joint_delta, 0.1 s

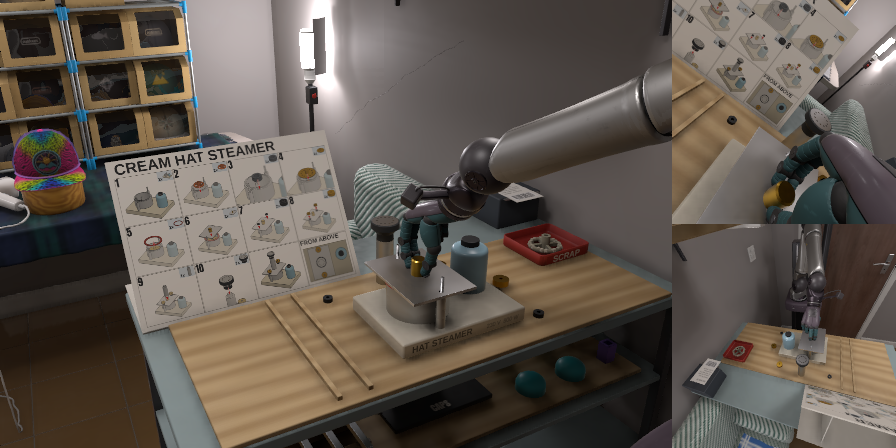R joints -48 12 -35 109 -13 23 32, 539 119 120, 5 2 -100, 99 -9 5, 17, tips 15 31 124, 24 64 125, 6 63 125, -10 43 56, -22 41 51. Torso joints 593. Base. Camera -161 690 586, 79 -47 -40, -52 -85 -2

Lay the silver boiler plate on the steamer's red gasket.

R500500500500500500500502t500498500i500502500m500502500r500500499l501500500 B500500500
